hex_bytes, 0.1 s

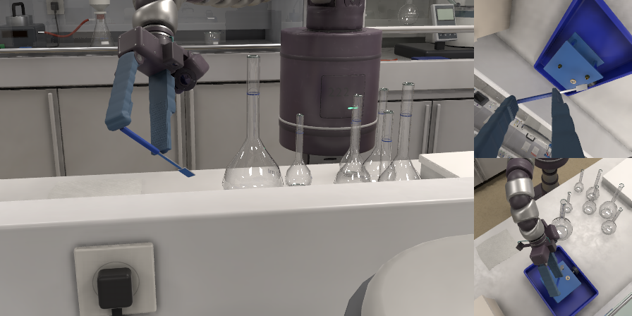R -126 241 870, 8 76 -64, 53 51 67, 82. Camera 439, 0 29 96, 100 0 0

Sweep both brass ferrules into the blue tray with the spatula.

7A578F84A8447CC634603
